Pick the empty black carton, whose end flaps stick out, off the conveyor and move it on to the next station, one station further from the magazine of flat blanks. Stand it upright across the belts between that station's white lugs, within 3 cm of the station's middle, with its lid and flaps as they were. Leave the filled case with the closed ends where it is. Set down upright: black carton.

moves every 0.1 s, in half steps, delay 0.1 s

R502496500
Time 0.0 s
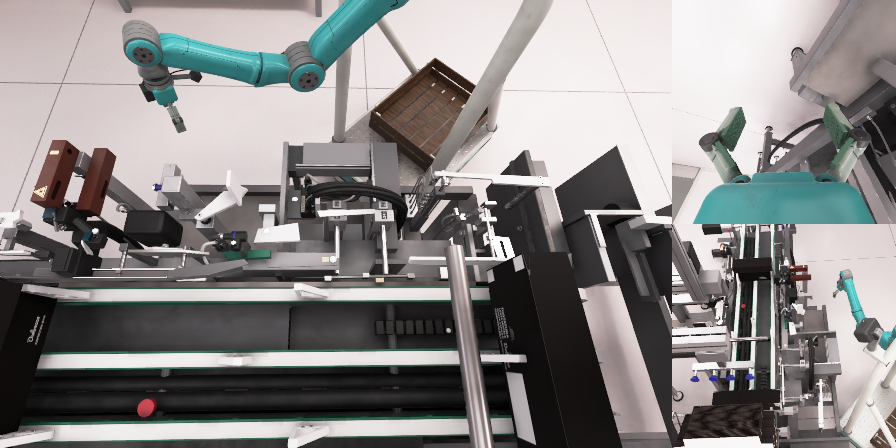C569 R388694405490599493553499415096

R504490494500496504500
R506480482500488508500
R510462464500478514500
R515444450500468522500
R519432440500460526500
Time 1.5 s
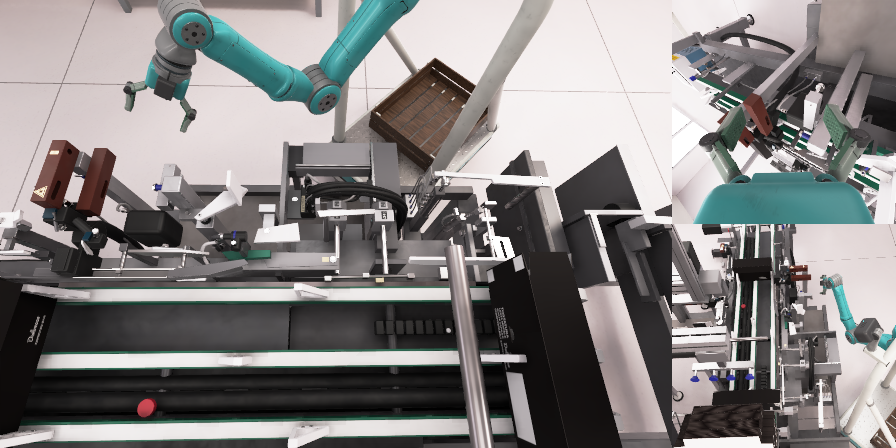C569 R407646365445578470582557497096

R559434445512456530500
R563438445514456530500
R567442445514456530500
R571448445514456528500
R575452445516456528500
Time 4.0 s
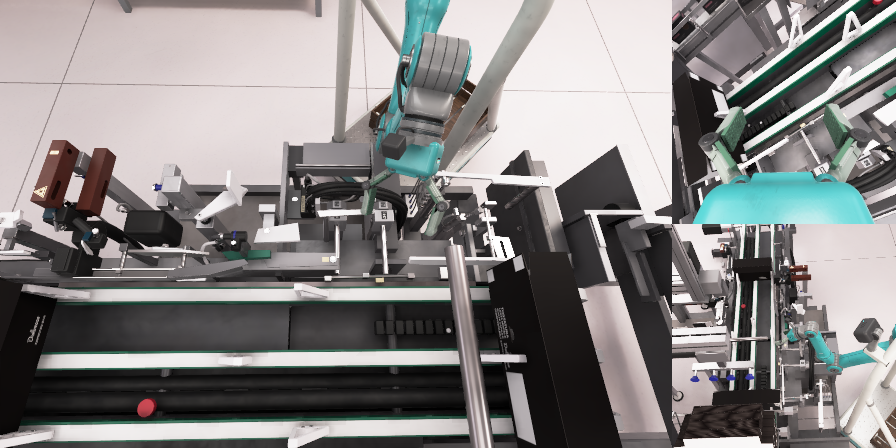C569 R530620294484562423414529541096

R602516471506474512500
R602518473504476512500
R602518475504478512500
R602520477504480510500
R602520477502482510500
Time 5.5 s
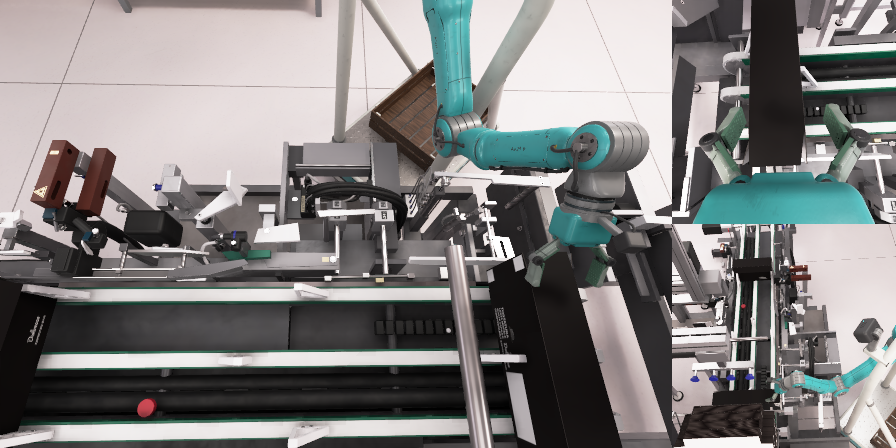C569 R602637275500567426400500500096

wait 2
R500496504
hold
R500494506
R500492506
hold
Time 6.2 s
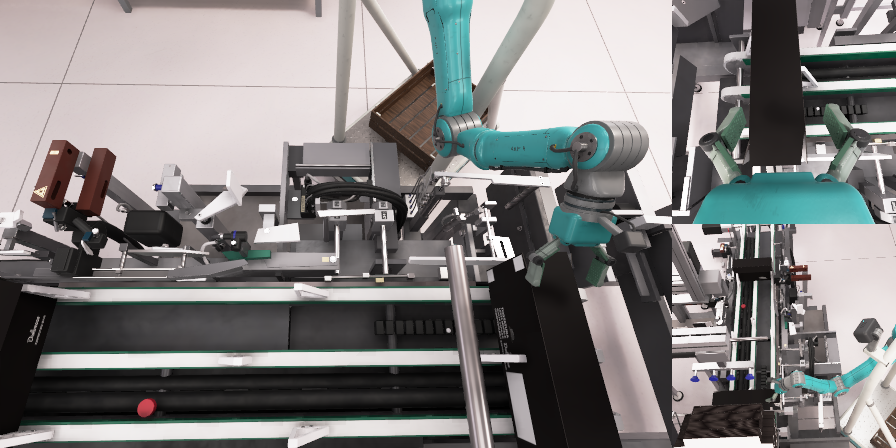C569 R602637276500567426400500500096

hold
R506510496
R512524488
R516538480500498500500
R514544476500498500500
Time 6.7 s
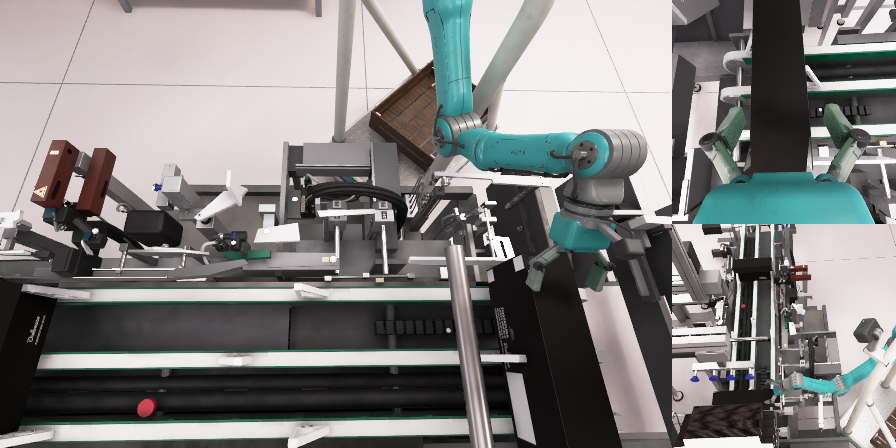C569 R604641273500567426400500500096

R508542476
R502536480
R500528484
R500520488
R500510496
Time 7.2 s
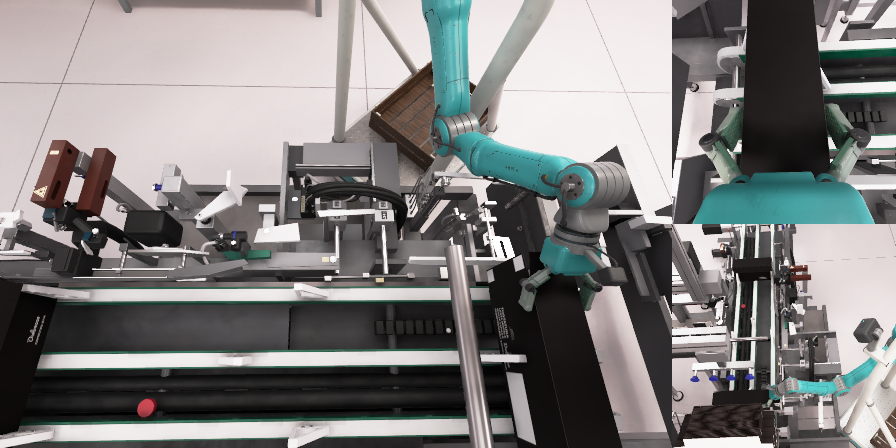C569 R606652266501567426400500499096

hold
hold
R500498502500500500487
hold
hold
hold
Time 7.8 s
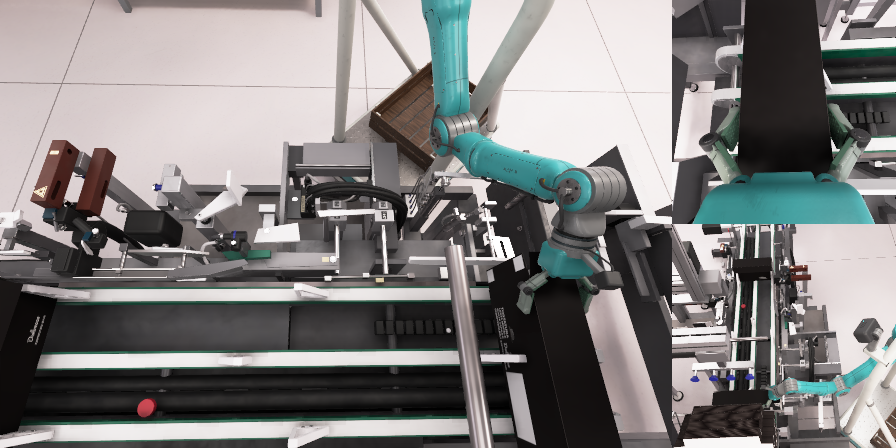C569 R605653266501567426400500499094

R500496504
hold
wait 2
R500482502
R500466502
R500448504
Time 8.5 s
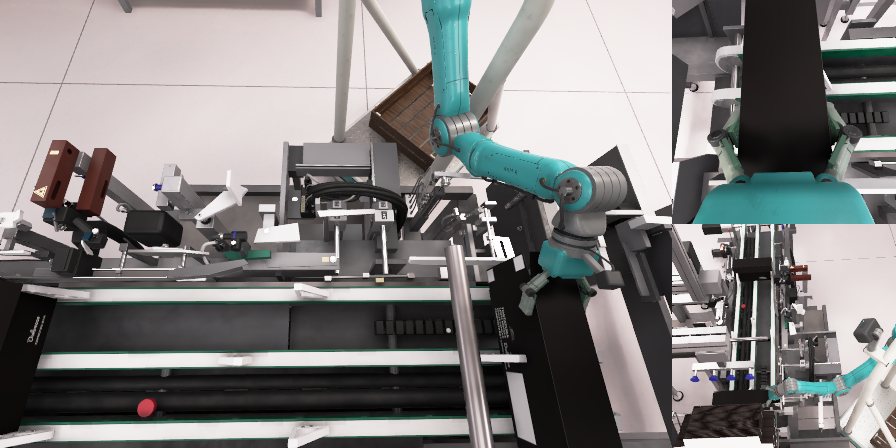C569 R606652266501568426400500499087

R500436504
R500426504
R500422502
R500424502
R500432502
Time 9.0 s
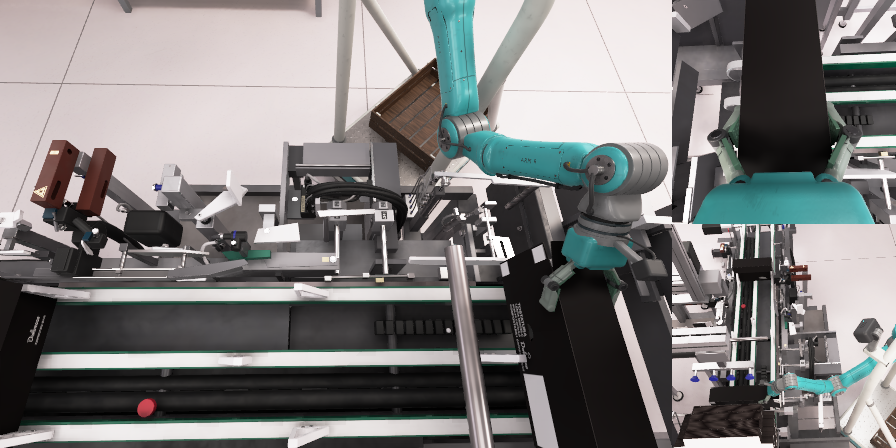C569 R606635266501568426400500499087

R500446504
R500462504
R500478502498500500500
hold
hold
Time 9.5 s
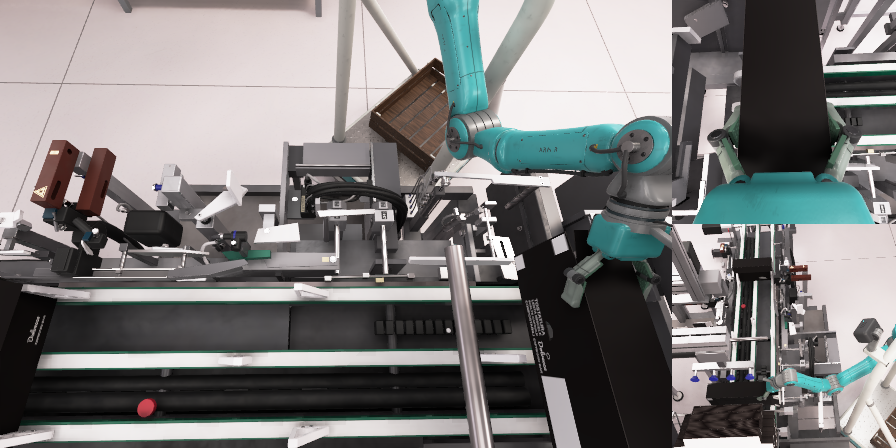C569 R605623266501568426400500499087

hold
R484496508
R464496514
R442494523
R422494529
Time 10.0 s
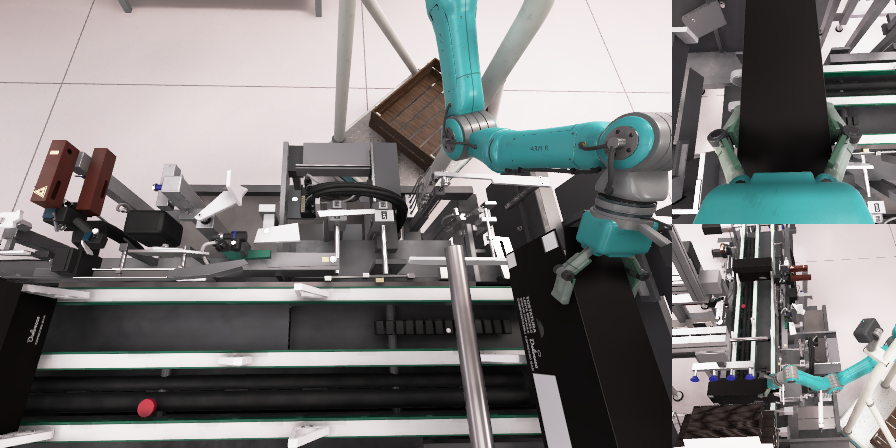C569 R600623268501567426400500499087

R408494531
R400496531
R396494529
R396494525
R396496521
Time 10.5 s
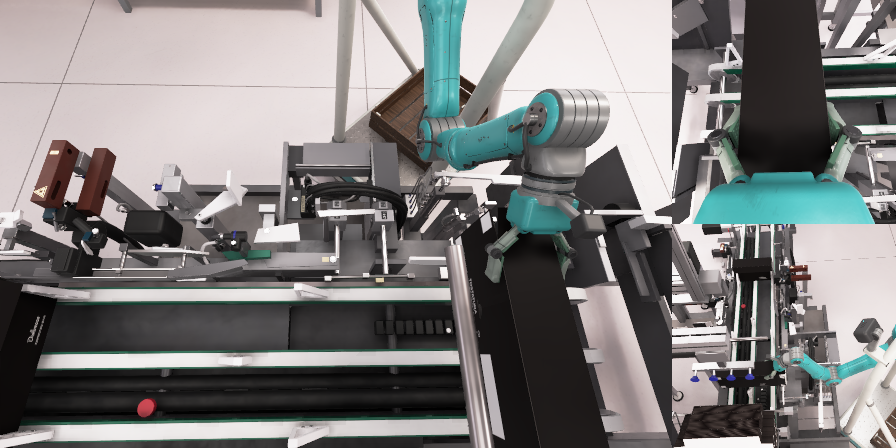C569 R573622276501567426400500499087

R394496517
R394496513
R394498509
R394498505
R394496501
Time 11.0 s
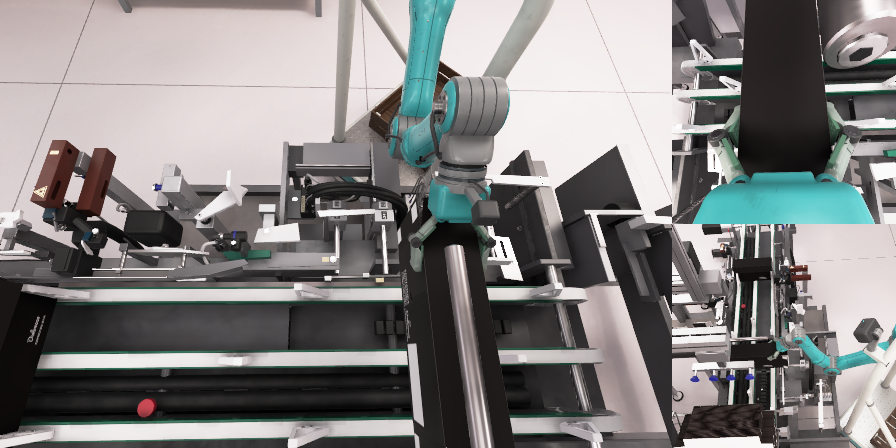C569 R544623279501567426400500499087

R394496497
R394498493
R396500487
R398500483
R398498481
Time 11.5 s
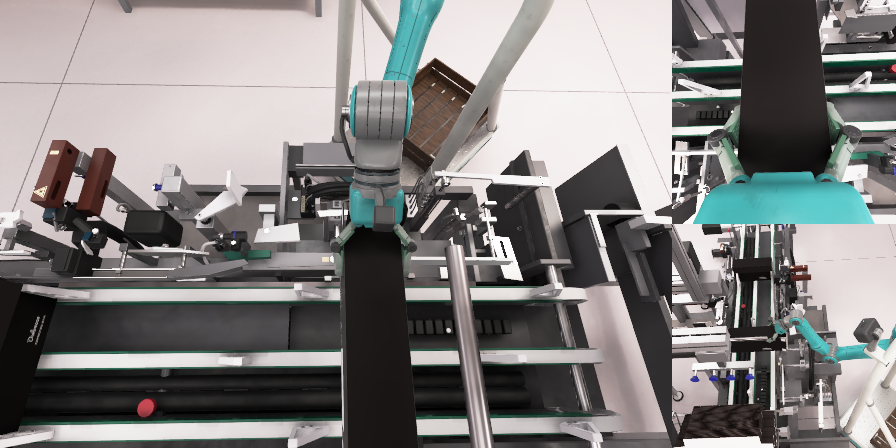C569 R514623276501568426400500499087

R398498477
R398500473
R402500471
R408500473
R418500475
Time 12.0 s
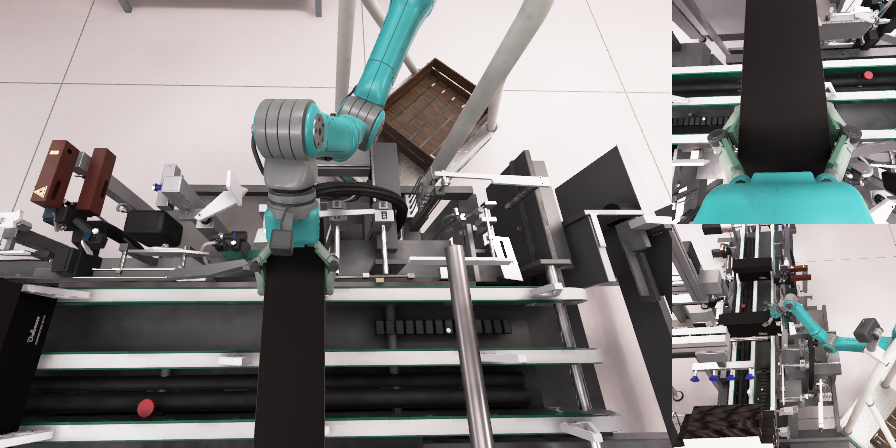C569 R486624269501568427400500499087

R438498481
R460496488
R482498496
hold
R502496502
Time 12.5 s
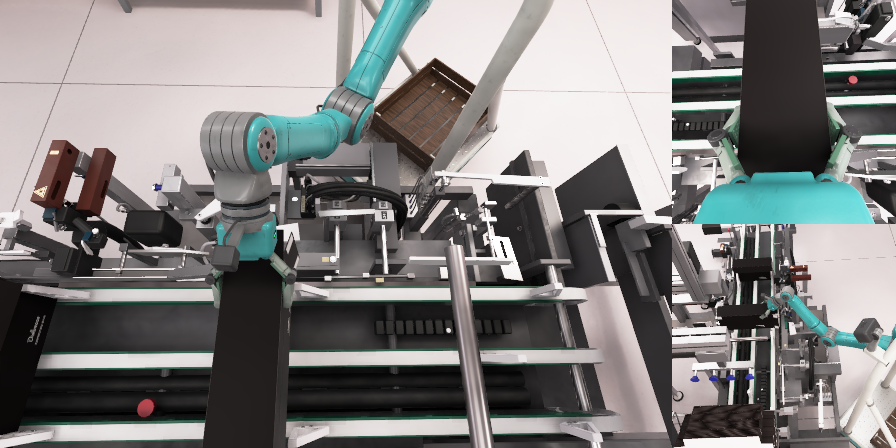C569 R473625265501567426400500499087

hold
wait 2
R504496500
hold
R504498500
R502498502
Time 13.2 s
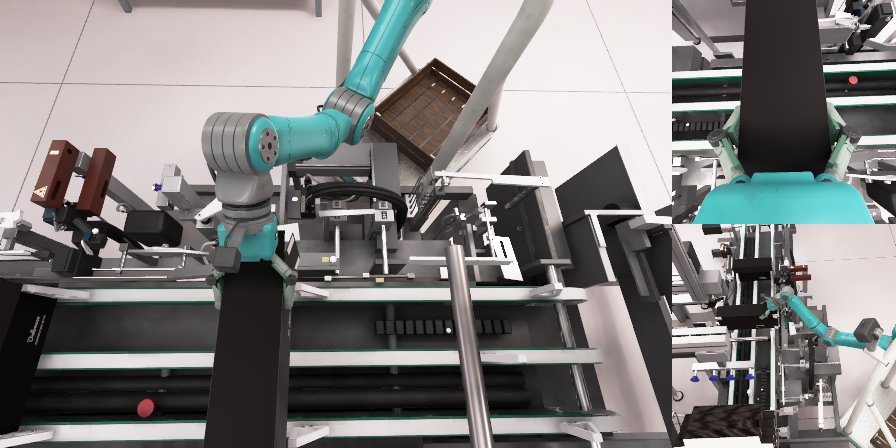C569 R473625265500568426400500499087

hold
hold
R498504502
R496512502
R498516504498498500500
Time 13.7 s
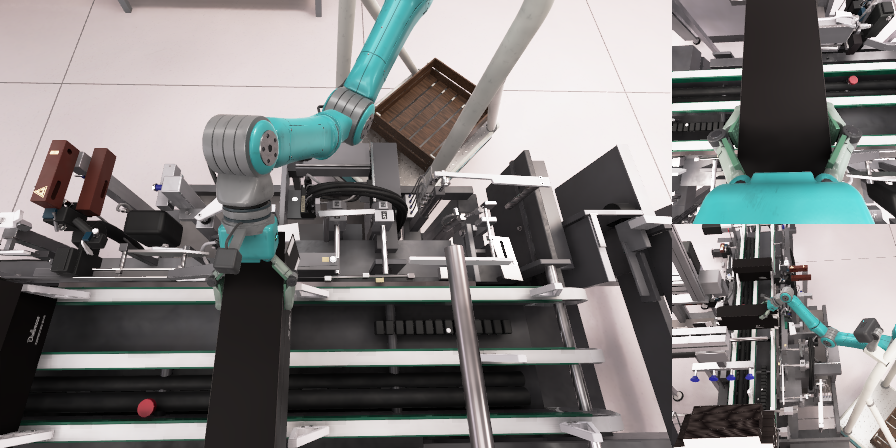C569 R473626264501568426400500499087

R500516504
R500520502500500500500
R502524502
R502536502
R500548502
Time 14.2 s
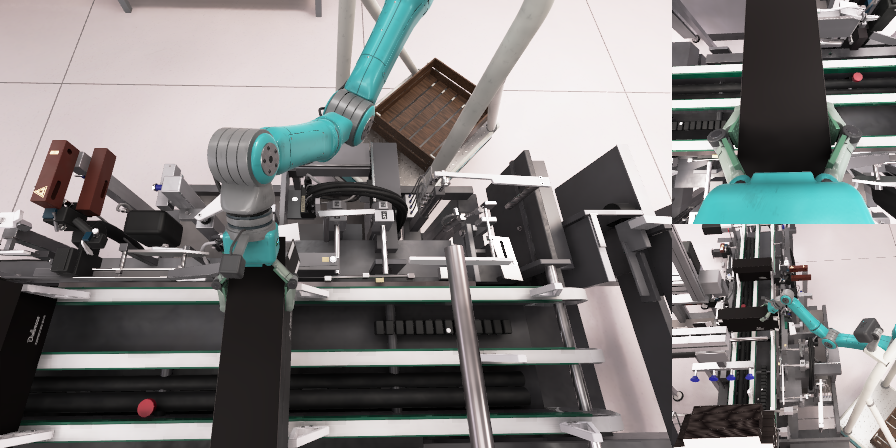C569 R473633265501567426400500499087

R500558502
R500560504
R502554504
R502542502
R500530502
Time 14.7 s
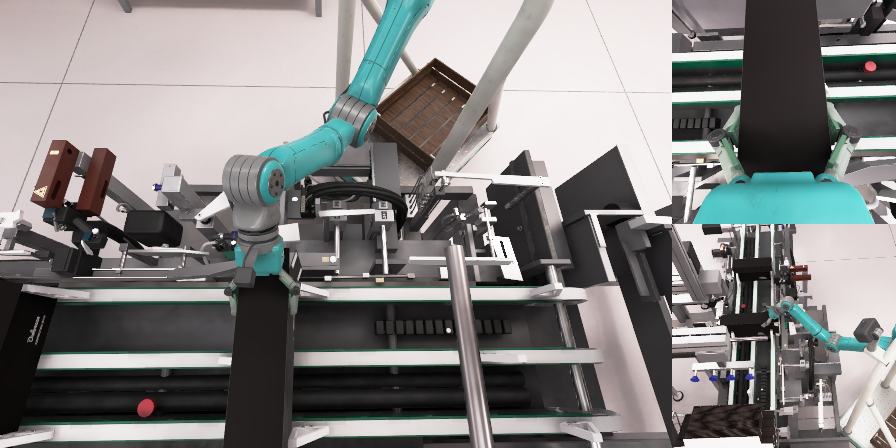C569 R473649265501567426400500498087

R500522502
R502510502
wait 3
R500498502500500500514
hold
hold
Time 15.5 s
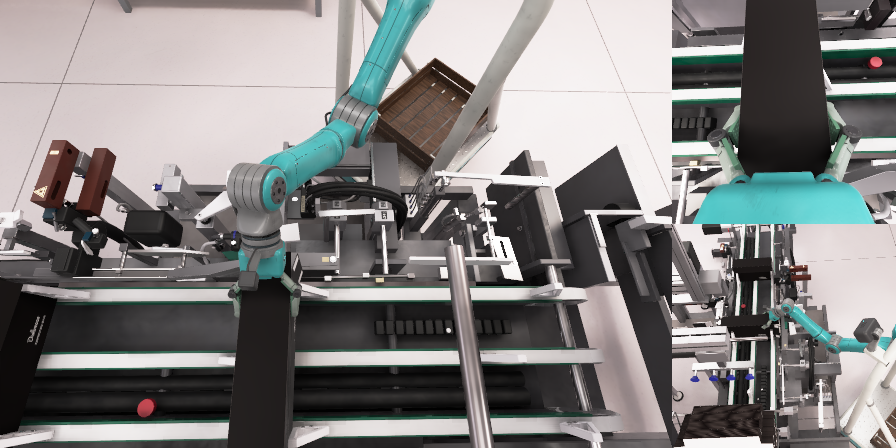C569 R473653265501567426400500499087

hold
hold
hold
R500488504
R500474508
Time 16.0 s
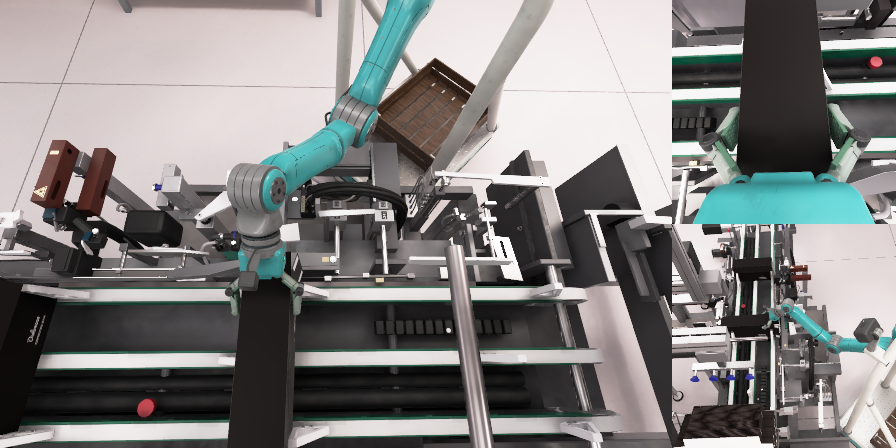C569 R473654265501567426400500499096

R502456512
R502436516
R506424526
R514418538
R521424546
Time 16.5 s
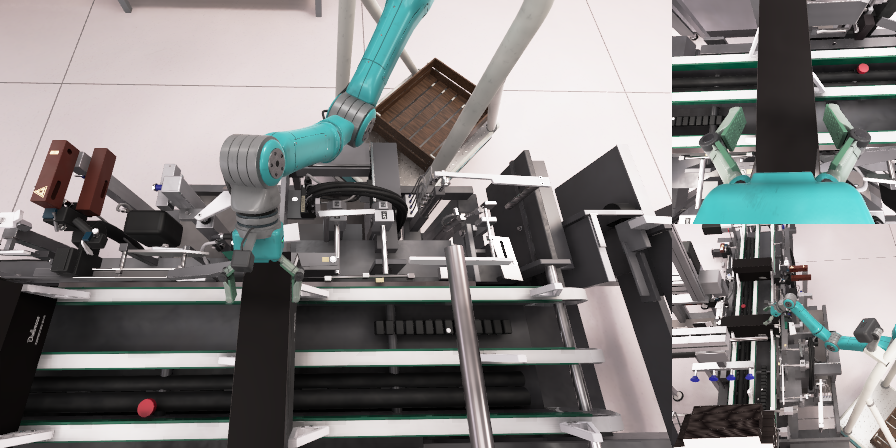C569 R474638269501567426400500499096

R525434550
R523448544
R518464532
R512478520
hold
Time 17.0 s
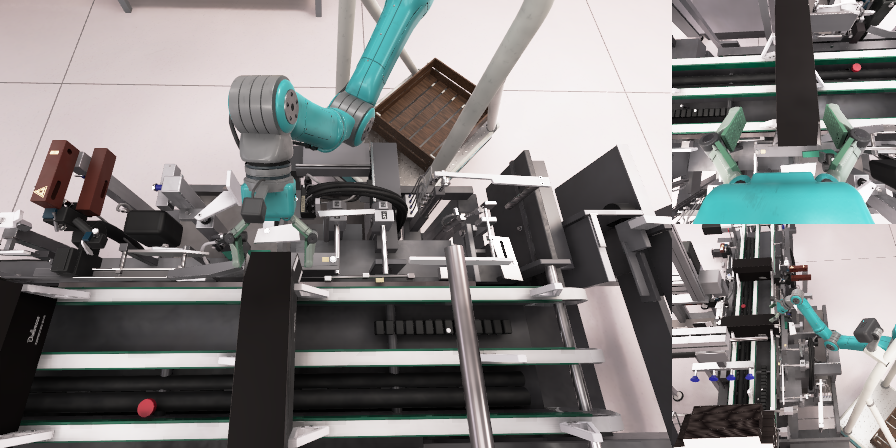C569 R479624280501567426400500499096

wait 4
R500496502
hold
R500498504
R500498504
hold
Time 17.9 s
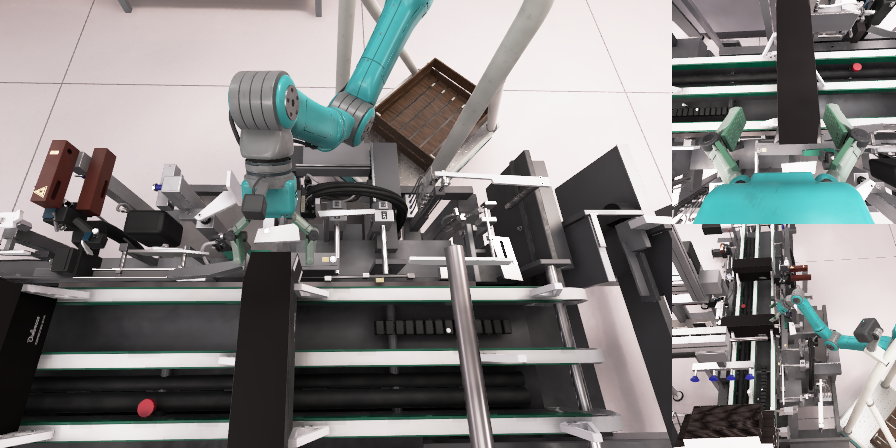C569 R479624280501567426400500499096

R500496502
hold
hold
hold
hold
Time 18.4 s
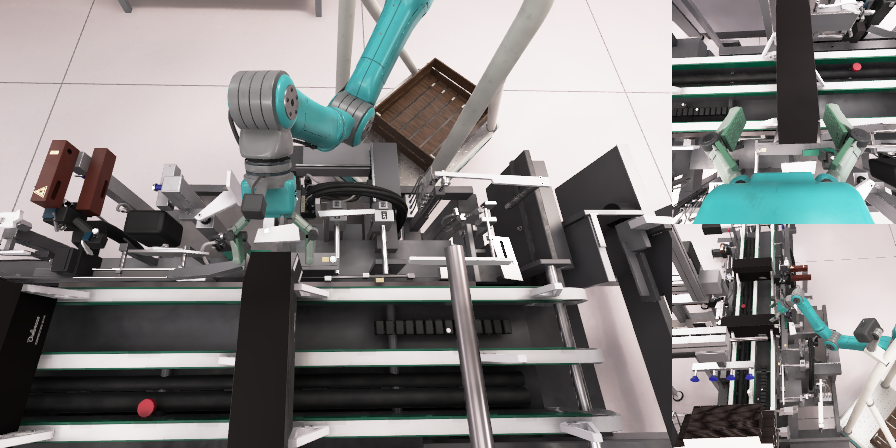C569 R479624280501567426400500499096

hold
hold
hold
hold
hold
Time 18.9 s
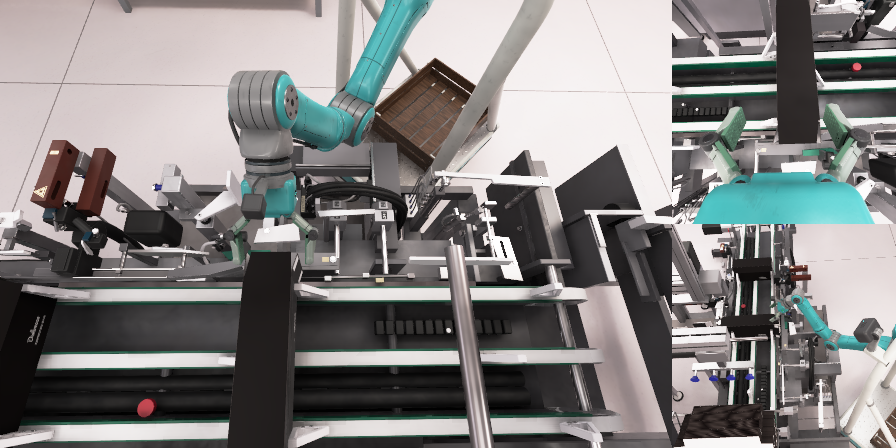C569 R479624280501567426400500499096

done
